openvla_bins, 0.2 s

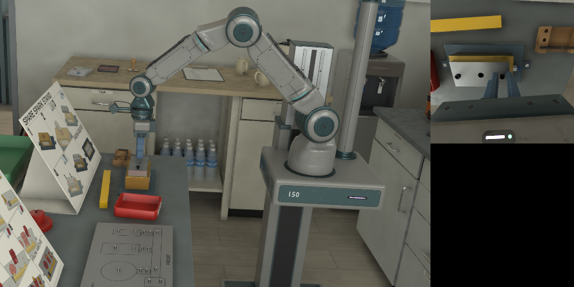R -241 31 1765, -9 94 34, -16 -35 92, 15. Base. Camera 734, 9 -94 -34

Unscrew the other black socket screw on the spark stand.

128 128 128 120 213 159 36 128 128 128
